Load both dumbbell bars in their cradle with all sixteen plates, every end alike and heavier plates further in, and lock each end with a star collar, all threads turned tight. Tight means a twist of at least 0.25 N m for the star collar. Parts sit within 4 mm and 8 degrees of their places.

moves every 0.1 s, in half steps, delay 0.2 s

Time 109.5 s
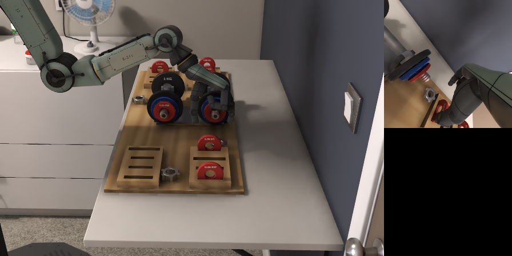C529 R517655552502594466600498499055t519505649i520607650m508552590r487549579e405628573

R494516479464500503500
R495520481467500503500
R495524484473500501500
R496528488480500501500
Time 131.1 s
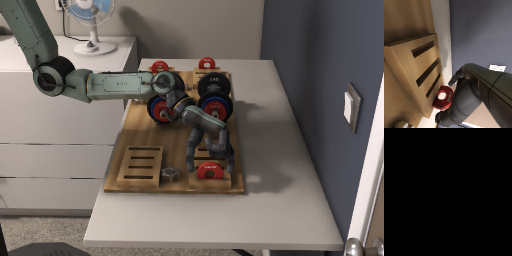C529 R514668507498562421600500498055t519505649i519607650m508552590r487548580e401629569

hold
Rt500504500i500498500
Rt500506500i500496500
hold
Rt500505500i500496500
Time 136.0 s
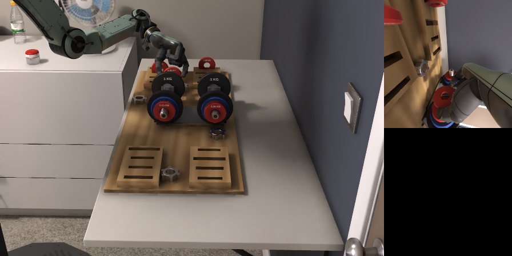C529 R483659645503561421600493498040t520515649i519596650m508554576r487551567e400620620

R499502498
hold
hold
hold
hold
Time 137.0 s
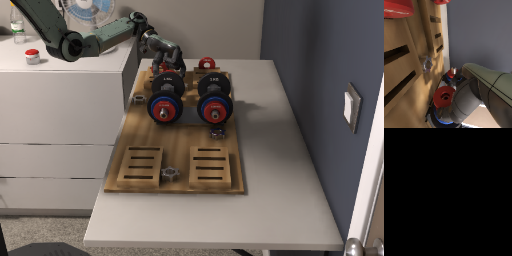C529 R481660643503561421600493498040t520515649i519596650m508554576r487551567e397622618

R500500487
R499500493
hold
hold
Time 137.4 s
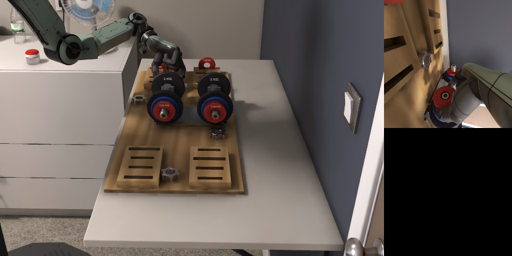C529 R481660640503561421600493498040t519515649i519596650m508554576r487551567e396623615

R499498493
R500498487
R499498480
R499498473
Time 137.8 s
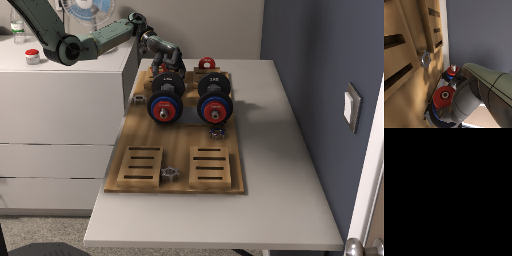C529 R481660639503561421600493498040t520515649i519596650m508554576r487551567e396624614

R500500477
R499500486
hold
hold
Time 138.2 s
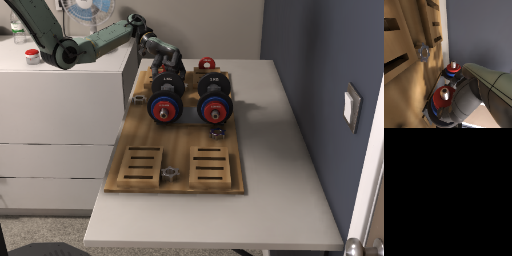C529 R481660635503562421600493498040t520515649i519596650m508554576r487551567e395625611

hold
Rt500516498i502484498
R500498500t500499500i500499500
Ri500501500
R500498503
Rt499500500i500501500
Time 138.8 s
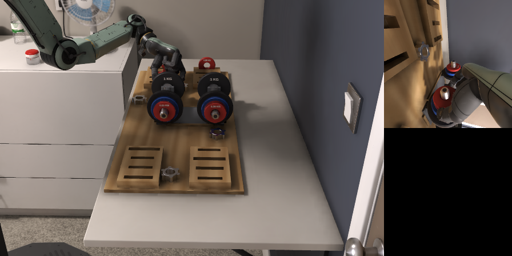C529 R481660634503561421600493498043t520513649i519597650m508554576r487551567e394626610

R499498506
R498492514t500496500i500504500m500500501r500500501
R500488528t500492500i500509500m500499506r500498506
R497484551503500500500m500500507
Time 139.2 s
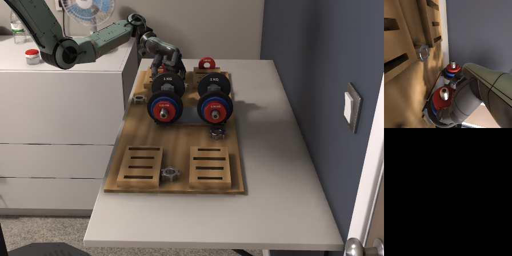C529 R481660635503561421600493498045t519512649i519599650m508554576r487551567e395625611

R493480575506500501500t500496500i500504500m500500507r500499506
R487482592507498499500m500500507r500499507
R481486602512498498500m500499506
R478492604516500500500r500499504
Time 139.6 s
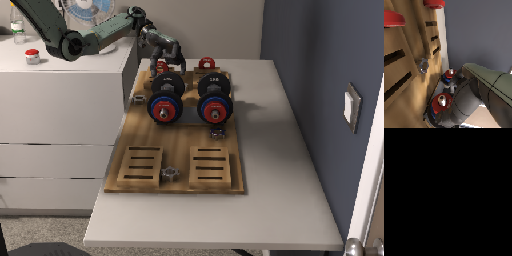C529 R480656646503563422600493498056t519505649i519607650m508553583r487549573e397621618

R475500604517500502500i500499500m500500502
R474508602518498501500
R474516600520498499500t500501500
R476524588518498501500
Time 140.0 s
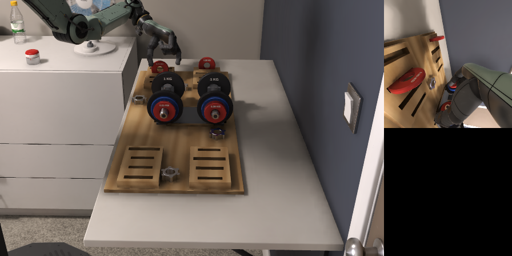C529 R475656672504571430600493498055t519505649i519607650m508552589r487548579e400612633

R479532573516498500500
R488540546511500501500
R493542521506500501500
R499538506
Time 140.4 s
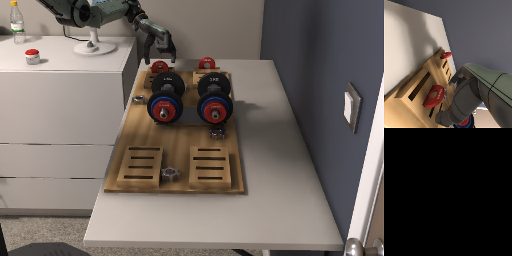C529 R469662690505578438600493499055t519506649i519606650m508553589r487548579e400602645

R501530502
R500516500
hold
hold
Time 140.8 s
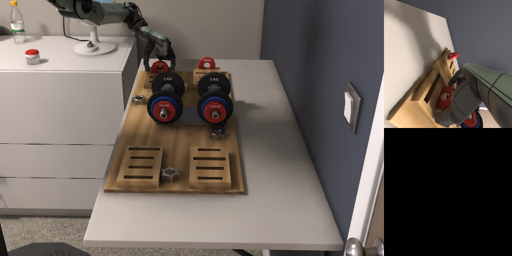C529 R469669692505579439600493498055t519506649i519606650m508553589r487548579e401596650

hold
Rt500502500i500498500
Rt500505500i500495500
Rt500505500i500495500
Rt500505500i500495500
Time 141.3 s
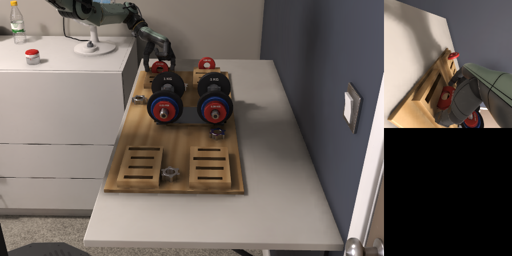C529 R469670692505579439600493498054t519506649i519606650m508553589r487548579e401596650

Rt500504500i500495500
Rt500504500i500495500
Rt500504500i500499500
Rt500501500i501499500
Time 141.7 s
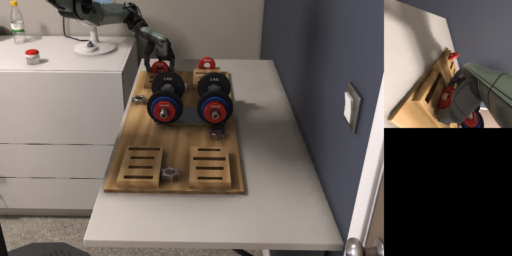C529 R469670692505579439600493498046t519511649i519600650m508553589r487548579e401596650

Rt501511499i502488499m500500499r500500499
Rt501522497i502477497m500500496r500500497
R500498500t502530495i503469495r500500496
R500488500i503471495m500500496
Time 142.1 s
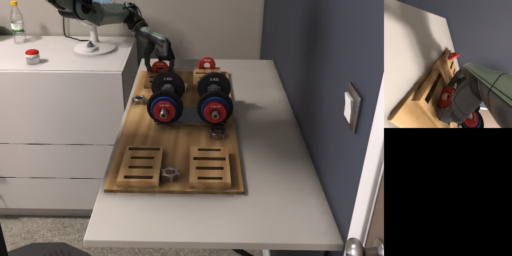C529 R469670692505579439600493498041t520515649i520598650m508553589r487548579e401596650

R501476502t502531495i504469495m500500496r500500497
R503460500m500500496r500500497
R503450495m500500496r500500497
R512456486i503470494m500500496r500501497
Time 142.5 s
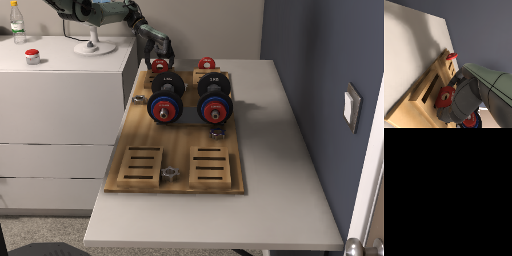C529 R469666692505579439600493499040t520515649i520596650m508553583r487548574e401598649

R526466474500500500500r500501497
R548478457m500500497r500501497
R563484445
R570492434m500501498r500501498
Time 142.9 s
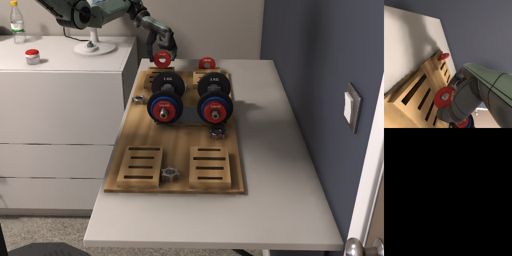C529 R472658689505580440600493499040t520515649i520596650m508553579r487549571e401603644

R572496430
R573502431
R572504433r500502499
R572506433
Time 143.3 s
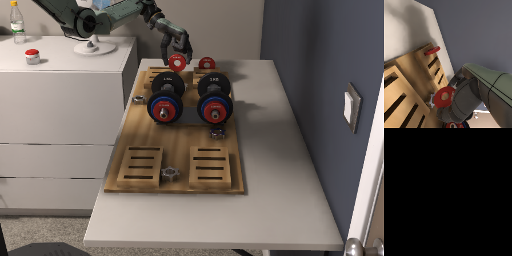C529 R487656675504580440600494498041t520515649i519596650m508554576r487550568e406607635

R572506433
R572506433
R570506434
R564506442
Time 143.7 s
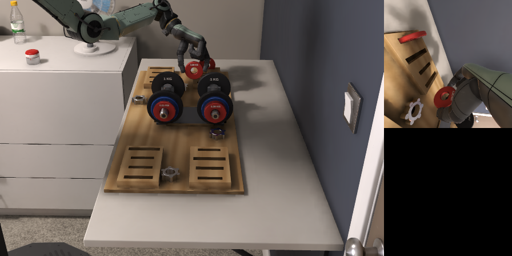C529 R506658658504580440600494498041t520515649i519596650m508554576r487552567e413609628

R553504450
R537502466
R521500481
R509498493
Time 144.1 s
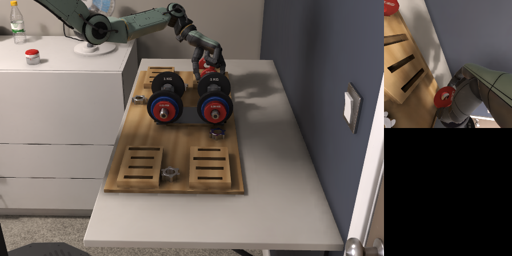C529 R519660645504580439600494498041t520515649i519596650m508554576r487552567e420608622

R503498498
hold
R500500500
hold
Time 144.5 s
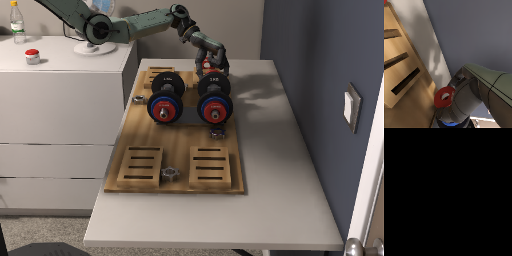C529 R521660644504580440600493498041t520515649i519596650m508554576r487552567e421608621

hold
hold
hold
R497498500
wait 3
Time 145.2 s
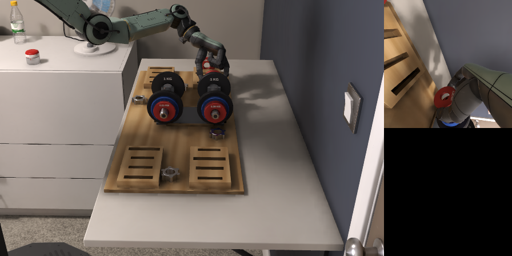C529 R521660644505580440600493499041t520515649i519596650m508554576r487552567e421608621

R499496493
R499496486
R499498480
R499498480
R498498488
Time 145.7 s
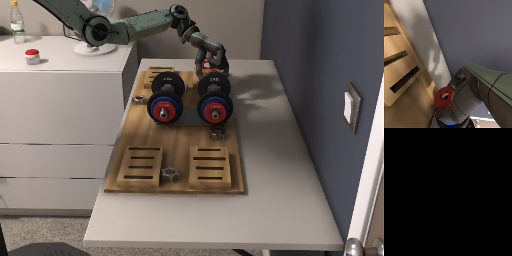C529 R521660642505580440600493499041t520515649i519596650m508554576r487552567e420609620

hold
hold
R498498494
R499498486
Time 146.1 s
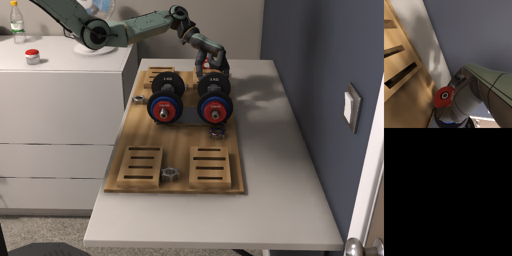C529 R521660639505580440600493499041t521515649i519596650m508554576r487552567e420611618

R498498478
R497498474
R498498478
R499498486t500531494
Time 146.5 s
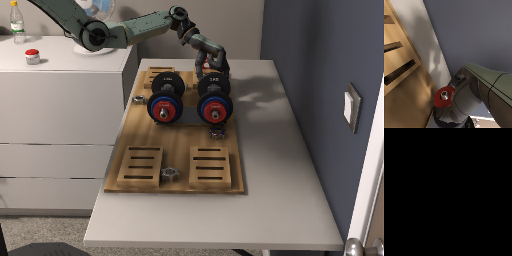C529 R521660637505580440600493499041t521515649i519596650m508554576r487552567e419612616

hold
R498498497
R499498498
hold
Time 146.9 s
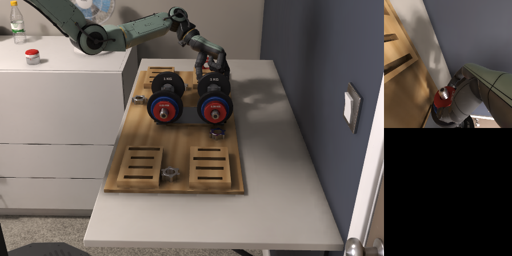C529 R521660633505580440600493499041t520515649i519596650m508554576r487552567e418614614

Rt500524497i503477497
Rt500508500i501492500
R498498501t500499500i500501500
hold
R500498503
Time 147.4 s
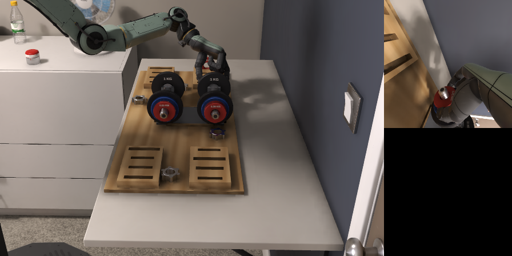C529 R521660633505580440600493499042t520514649i520597650m508554576r487552567e418614614

R500498503t500499500i499500500
R499498506t500497500i500502500
R498492514t500493500i500506500m500499504r500498503
R498486527t499492500i500509500m500499508r500497507
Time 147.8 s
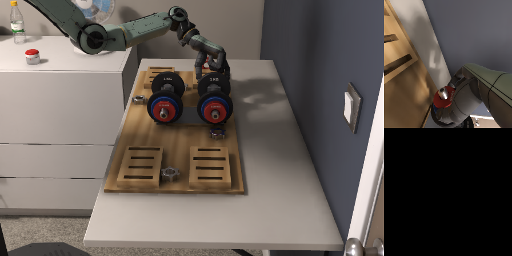C529 R521660634505580440600493498045t520513649i519599650m508554576r487552567e418613614

R499482550506500501500t499495500i500506500m500498509r500497508
R499478572513500500500i500502500m500500507r500498507
R497478587521500501500i500499500m500500505r500500505
R496482595530498502500m500501504r500500504
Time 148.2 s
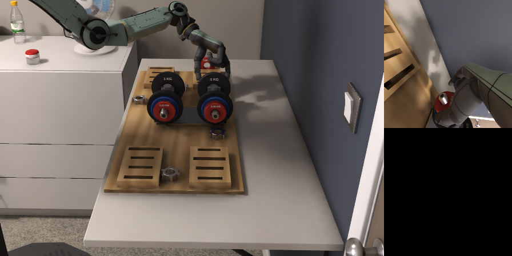C529 R520656642505581442600493498055t520506649i519607650m508552585r487549575e419611618

R497486589535498503500
R496490582538498503500m500500501
R494496573538498503500
R495500568537498501500
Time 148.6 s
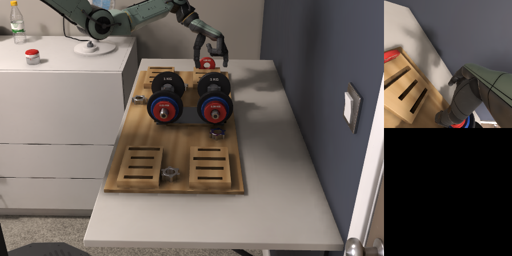C529 R520653663504592462600495498055t519505649i519607650m508553589r487548579e422605625

R495504565537500501500
R496506562538500503500
R496510559540498502500
R496514557538498500500
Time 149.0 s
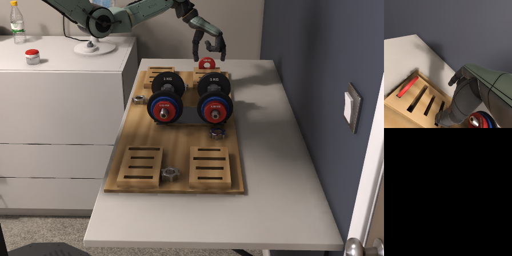C529 R518654680502599489600497497055t519505649i519607650m508552589r487548580e422604626

R497518554537498501500
R496522549535500503500
R497526541531500501500
R498528532526498500500
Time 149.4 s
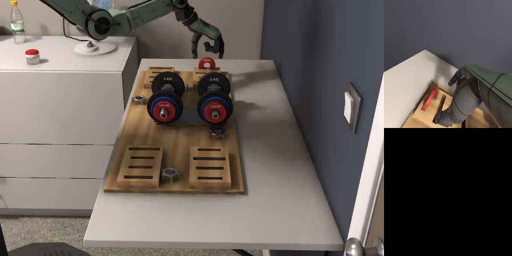C529 R517657694501599516600499498055t519505649i519607650m508552589r487548580e422605625

R498536520
R500540510504500499500
R500538503
R500530500
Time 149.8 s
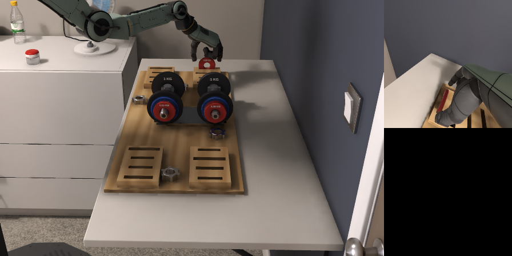C529 R517664701500595530600500499055t519505649i519607650m508552589r487548580e421606624

R499516498
hold
hold
hold
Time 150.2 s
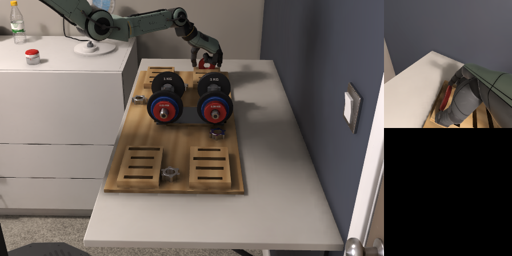C529 R517669702501595531600500499055t519505649i519607650m508552589r487548580e422605624

Rt500501500
Rt500504500i500496500
R500500500
Rt500504500i500496500
Rt500504500i500496500
Rt500504500i500496500
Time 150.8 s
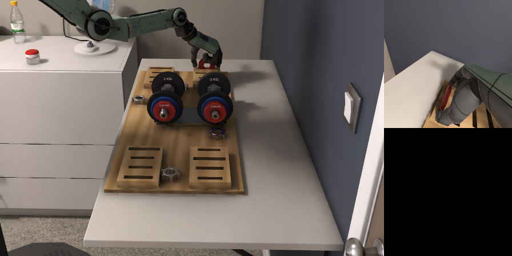C529 R517669702501595531600500499050t520509649i519603650m508552589r487548580e422606624

Rt500504500i500496500
Rt500504500i500496500
Rt500504500i500501500
Ri501496500
Rt501515499i502484499m500500497r500500497
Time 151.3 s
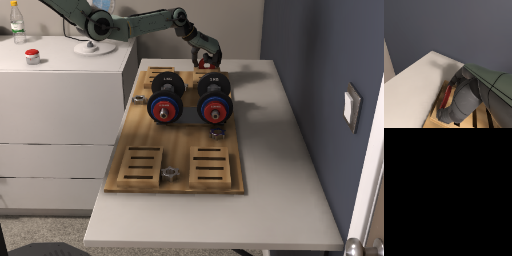C529 R517669702501595531600500499043t520514649i519599650m508552589r487548580e422606624

Rt502525496i503473496m500500496r500500496
R500498500t502529495i503470495
R500486500t502531494i503469494m500500496r500500497
R500472500m500500496r500500497
R500458497m500500496r500500497
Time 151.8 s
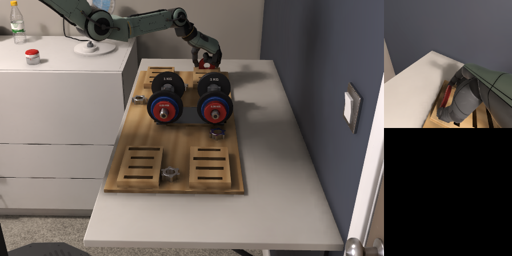C529 R517669702501595530600500499040t520516649i520597650m508552586r487548576e422606624

R498450491m500500496r500501497
R496448470m500500496r500501497
R494450444
R488454420m500501497r500501497
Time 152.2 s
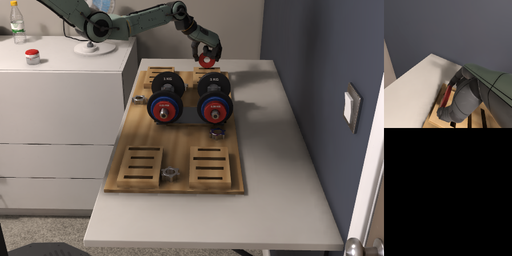C529 R517661701501595531600500499040t519516649i519597650m508553581r487549572e421607623

R487456406
R486460399
R487464398m500501499r500502499
R485468397
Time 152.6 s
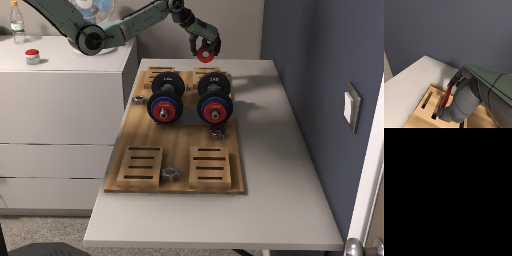C529 R514651685501595531600499498040t519516649i519597650m508553577r487550569e416616613

R483472396
R485474394
R485476394
R487478393
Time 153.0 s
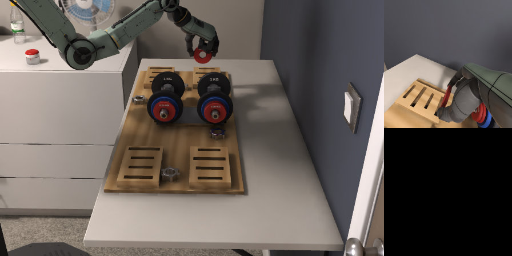C529 R511644662501595531600499498040t519516649i519597650m508554576r487552568e410623601

R487482393
R484484393
R484486393
R485490392
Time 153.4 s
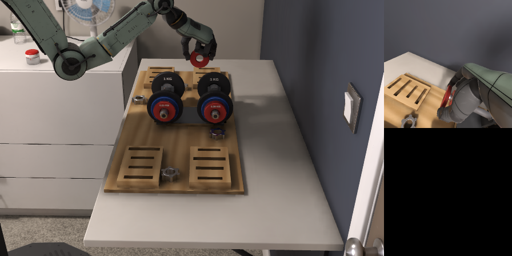C529 R508639638501595531600499499040t519516649i519597650m508554576r487552568e405627591

R484494390
R484496390
R483500391
R481504392
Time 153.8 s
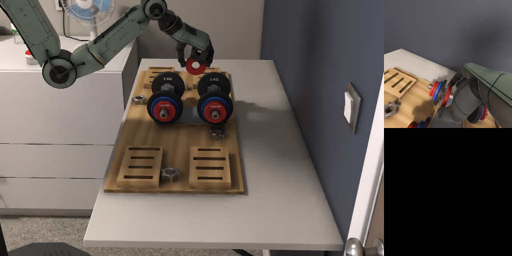C529 R504637615501595531600499499040t519516649i519597650m508554576r487552568e401629582

R479510394
R478514395
R475518397
R468528402
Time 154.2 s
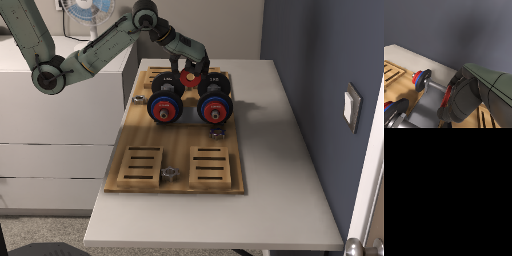C529 R500637594501595531600499499040t519516649i519597650m508554576r487552568e396631575

R463538412
R459544433
R456550458
R455554485
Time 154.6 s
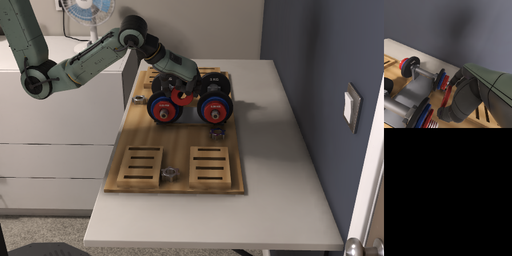C529 R494643571501595531600499499040t519516649i519597650m508554576r487552568e390632570

R454554503
R465540510
R480524511
R491510507
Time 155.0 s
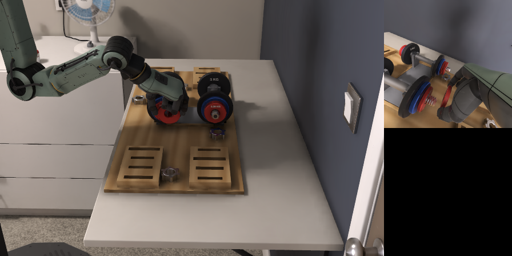C529 R483656564501595531600500499040t519516649i519597650m508554576r487552568e378635572

R497504502
hold
hold
hold
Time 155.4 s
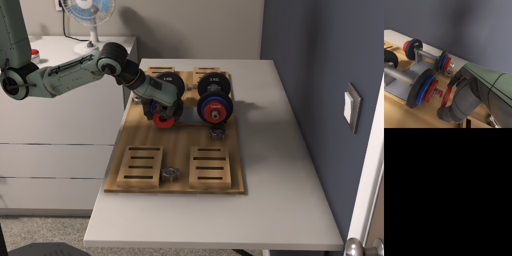C529 R480660565501595531600500499040t519516649i519597650m508554576r487552568e374635574

R499496508
R498496517
R499498521
R498498520
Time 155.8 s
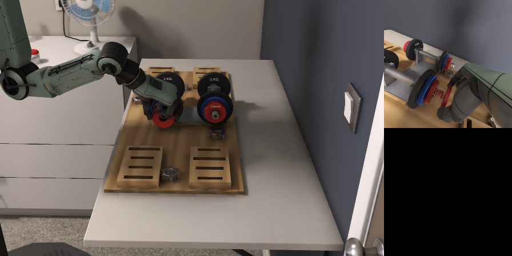C529 R480660567501595531600500499040t519516649i519597650m508554576r487552568e374635574

R499498511
hold
R500498500
hold
